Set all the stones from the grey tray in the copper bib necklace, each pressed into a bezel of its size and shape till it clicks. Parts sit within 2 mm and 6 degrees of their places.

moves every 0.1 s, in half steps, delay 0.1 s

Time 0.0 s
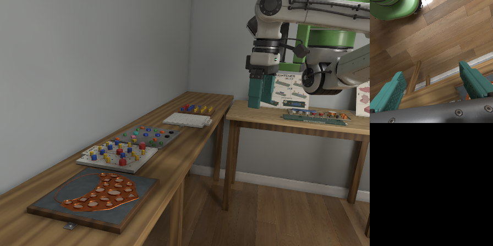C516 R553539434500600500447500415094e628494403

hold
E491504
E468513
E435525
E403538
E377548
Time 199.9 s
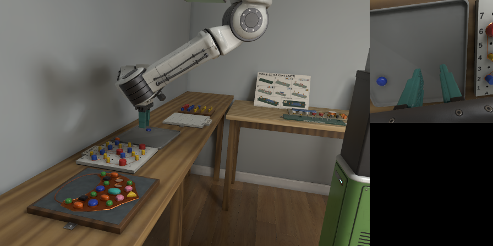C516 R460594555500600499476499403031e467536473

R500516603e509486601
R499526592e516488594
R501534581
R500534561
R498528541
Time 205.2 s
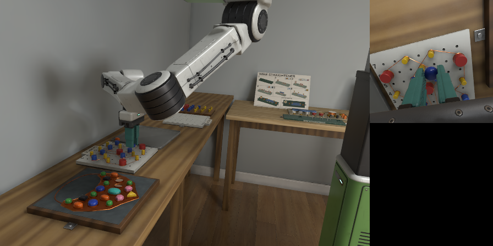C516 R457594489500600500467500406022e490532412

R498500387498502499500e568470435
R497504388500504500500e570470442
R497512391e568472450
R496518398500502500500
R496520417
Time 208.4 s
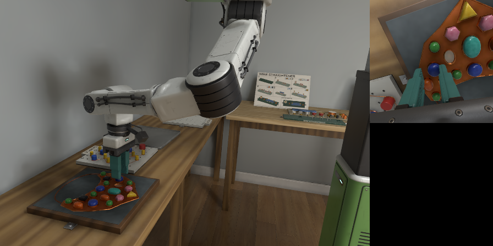C516 R457601447500600500463500407028e517524392

R502516504
R500516500
R500518500
hold
hold
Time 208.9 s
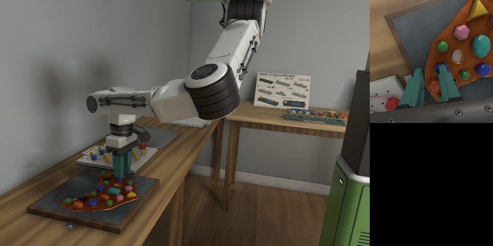C516 R458602449500600500463500407028e516525393

R500504500501500498496
R499488504
R492472530503502500500e475490504
R485462559503504500500
R477468584500504500500
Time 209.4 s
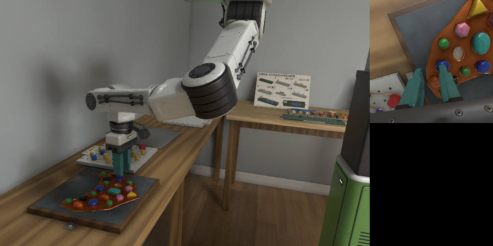C516 R457599451500600500463500407028e514524393

R474474597500506500500
R474484605500506500500
R473492607500506500500
R473498607500506500500e418512572
R471500605500506500500e423508576
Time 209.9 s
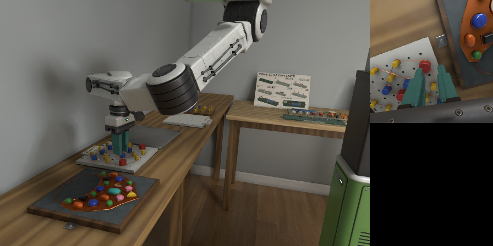C516 R451594476500600500458500409024e494527406

R471500605502506501500e429508581
R471500605502506501500
R471498605500506500500
R473498607500506500500
R473500607500506503500
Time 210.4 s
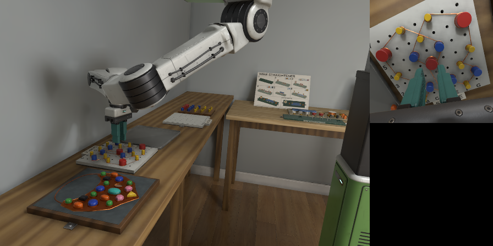C516 R443594504501600500453500412024e475529429

R473502604500506503500e455492596
R473508604502506501500e461490599
R471514602502506501500
R475526595502506501500
R478534582
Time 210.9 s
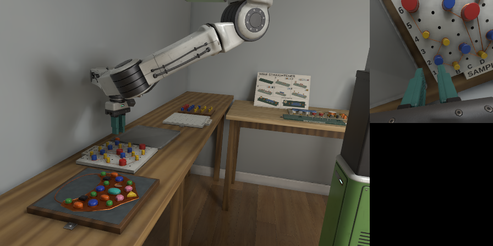C516 R436595532500600500449500414024e464528455

R484534561502504501500
R488528540
R491516519
hold
hold
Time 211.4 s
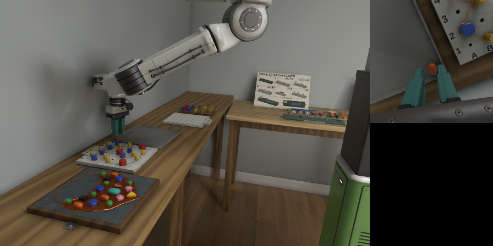C516 R432603547500600500446500416024e463530472

hold
R500508500
R500516500
R500518500
R502516501
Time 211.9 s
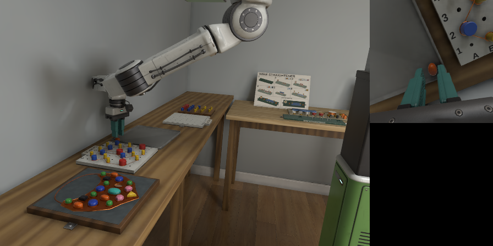C516 R432605547500600500446500416024e463531472

R506510505
R508502509
R508498512
R506500511
hold
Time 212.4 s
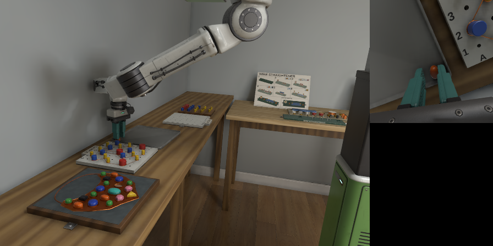C516 R433607549500600500446500416024e464532474

R500500497e494494500
R498504496
R498508499
R500506500
hold
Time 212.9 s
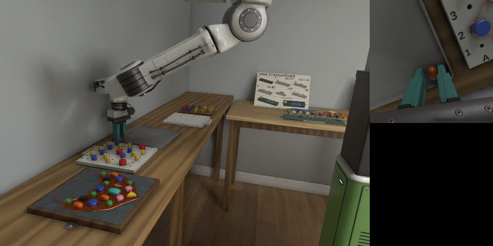C516 R433608549500600500446500416024e464531474

hold
R500500500500498500476
hold
hold
hold
hold
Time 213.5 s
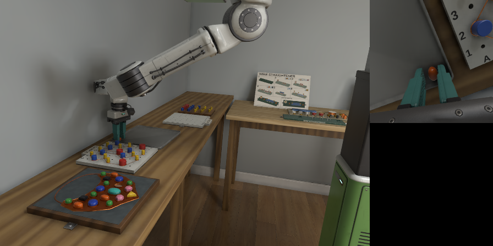C516 R433608549500600500447500415024e464531474

hold
hold
hold
R501490498
R501476498
R502462486
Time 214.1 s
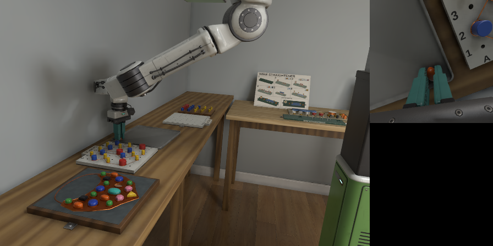C516 R433608549500600500447500415014e464531474

R507452461498496499500
R514450432498494499500
R520456411500492500500e508494403
R523468398500492500500e516496394
R526480392498492499500e527500393
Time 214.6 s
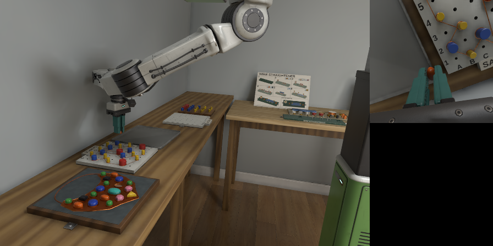C516 R436596536499600500450500413014e464529458

R527492391498492499500e537504397
R525498389498492499500e546506399
R525500389500492497500e550504403
R525500389500492497500e556500406
R524500391498492499500e561496410
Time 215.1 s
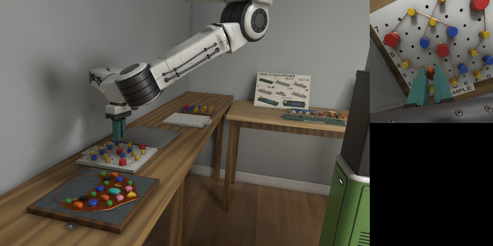C516 R442593507500600500457500410014e474530431

R524500391500492500500e565494414
R524500391500492500500e570490418
R525500389498492499500e574486421
R524500391498492499500e576484428
R524500391500492500500e579484434
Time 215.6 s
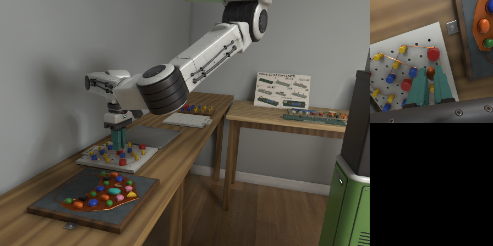C516 R448593481500600501463500407014e492528408

R524502391500490500500e583482439
R526504392500490500500
R523510395498492499500
R521516404498494499500
R517520420500494500500
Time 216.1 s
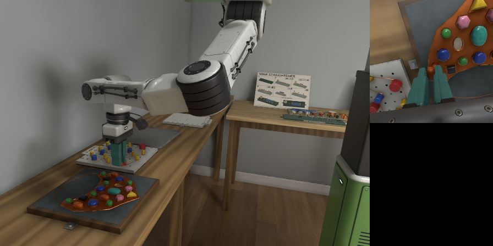C516 R455595449500600500471500404014e514523393

R513520440500494500500
R509514463
R503506484
hold
hold
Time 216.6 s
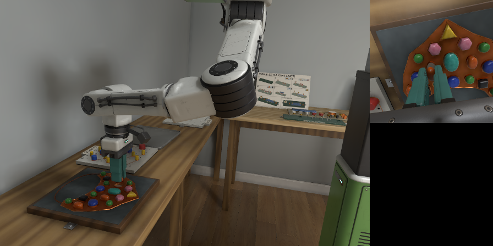C516 R458599435500600500475500403014e524523389

hold
hold
hold
R502500501
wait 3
R500508500500502500500
R500518500
R500522500
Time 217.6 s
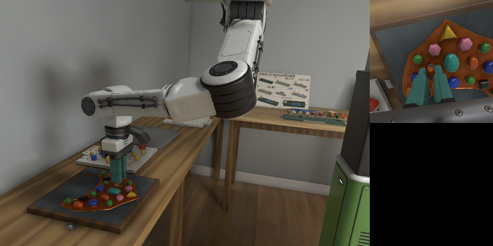C516 R458600436500600500474500403014e524523389

R500518500
hold
hold
hold
R502500501500502500510
R502500501500502500505
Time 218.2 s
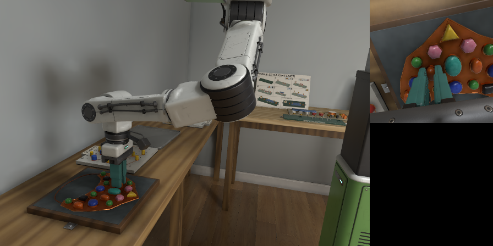C516 R458603435500600500474500404014e524525390

R500500500500500500500
hold
hold
hold
R500494500
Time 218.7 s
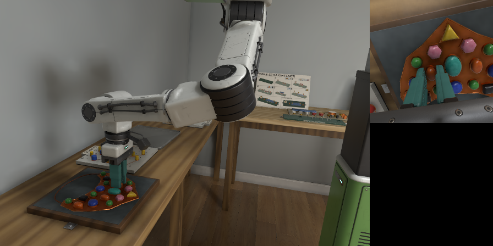C516 R458603435500600500473500404019e524525390

R500486500e497486495
R498482493499500502500
R493488483496500502500
R492498479493500502500
R495510488
